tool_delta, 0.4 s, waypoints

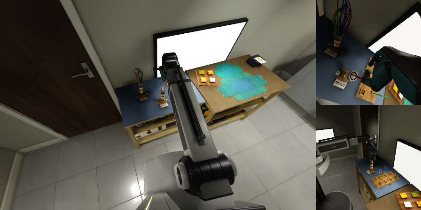R 39 628 641, 8 98 -17, -24 18 95, 0, tips 18 35 104, 18 62 104, 6 36 86, -9 31 78, -18 32 70. Base. Camera 892, 0 84 55, 100 0 0

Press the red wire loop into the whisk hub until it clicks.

R499497504497500500507t502492507i500499500m500500500r500500500l500500500 B500500500
